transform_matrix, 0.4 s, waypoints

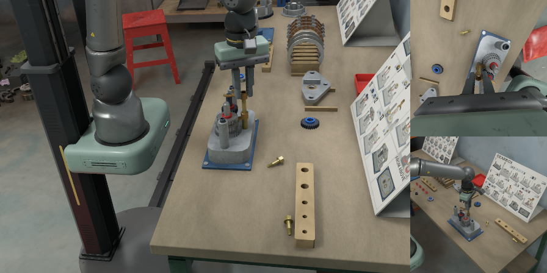R 427 -146 144, 0 0 -100, -91 -40 0, 17. Camera 550 -1071 638, -20 81 -55, 98 18 -9
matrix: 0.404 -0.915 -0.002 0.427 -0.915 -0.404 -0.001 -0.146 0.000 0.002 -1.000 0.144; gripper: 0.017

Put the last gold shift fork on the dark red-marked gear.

matrix: 0.402 -0.915 -0.002 0.427 -0.915 -0.402 -0.001 -0.146 0.000 0.002 -1.000 0.122; gripper: 0.000
